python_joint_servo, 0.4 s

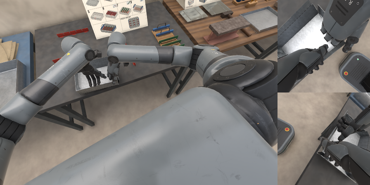R joints 34 44 -53 105 56 -78 -22, 494 -144 855, -7 -43 -90, 21 87 -44, 0, tips 67 96 79, 27 81 104, 6 84 106, -16 79 105. L joints 52 24 -61 87 66 -99 51, 463 18 892, -73 20 -65, -63 14 76, 0, tips 67 -95 79, 27 -81 105, 6 -80 108, -16 -79 105. Torso joints 726. Base. Camera 96 -29 1458, 37 -21 -91, -50 -87 0
right.servo_j([0.593, 0.773, -0.918, 1.825, 0.986, -1.364, -0.381])
right.gripper.move(0.000)
right.move_thumb(0.067, 0.096, 0.079)
right.move_index(0.027, 0.081, 0.104)
right.move_middle(0.006, 0.084, 0.106)
right.move_ring(-0.016, 0.079, 0.105)
left.servo_j([0.903, 0.427, -1.065, 1.512, 1.148, -1.736, 0.893])
left.gripper.move(0.000)
left.move_thumb(0.067, -0.095, 0.079)
left.move_index(0.027, -0.081, 0.105)
left.move_middle(0.006, -0.080, 0.108)
left.move_ring(-0.016, -0.079, 0.105)
torso.move(0.726)
base.move(0.000, 0.000, 0.000)

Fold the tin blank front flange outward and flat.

right.servo_j([0.608, 0.750, -0.950, 1.766, 0.986, -1.389, -0.385])
right.move_thumb(0.066, 0.096, 0.079)
right.move_index(0.027, 0.081, 0.105)
right.move_middle(0.006, 0.098, 0.115)
left.servo_j([0.892, 0.414, -1.073, 1.478, 1.174, -1.744, 0.878])
left.move_middle(0.006, -0.100, 0.115)
torso.move(0.724)
